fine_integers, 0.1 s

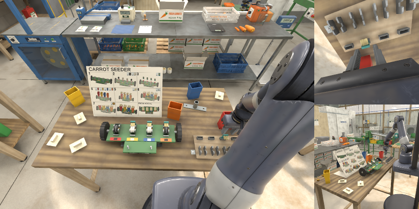R 382 -184 93, 3 1 -100, -2 100 1, 35. Base. Camera 18 155 716, 65 2 -76, 4 -100 0
38152,-18405,9298,-242,31142,195,3459,0,0,0

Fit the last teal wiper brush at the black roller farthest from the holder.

38132,-18618,8247,-240,31154,103,3459,3,-8,-5
